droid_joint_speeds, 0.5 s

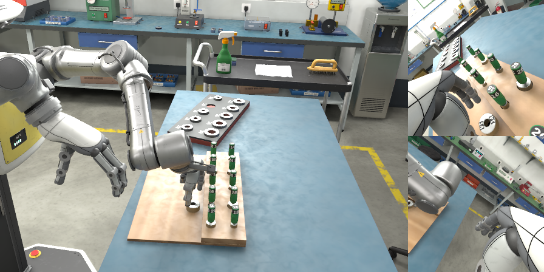R joints 52 93 -16 115 -91 87 -141, 495 -356 261, 0 0 -100, 100 0 0, 104, tips 9 -10 133, 25 112 135, 7 113 135, -11 113 131. L joints 113 0 -109 59 111 -101 155, 655 -87 63, 0 4 -100, -8 -100 -4, 58, tips 13 -14 134, 26 -87 135, 6 -88 135, -11 -43 71. Torso joints 590. Base. Camera 795 -953 694, -12 88 -46, 99 15 3

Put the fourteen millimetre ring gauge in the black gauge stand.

[0.00, 0.00, 0.00, 0.00, 0.00, 0.00, 0.00, 0.00, 0.000, 0.000, 0.000, 0.000, 0.000, 0.000, 0.000, 0.000, 0.000, 0.000, 0.000, 0.000, -0.02, 0.00, -0.01, 0.01, -0.01, 0.02, 0.01, 0.47, 0.001, -0.004, 0.000, 0.000, 0.004, 0.000, 0.000, 0.004, 0.000, 0.000, 0.000, 0.000, 0.000, 0.000, 0.000, 0.000]
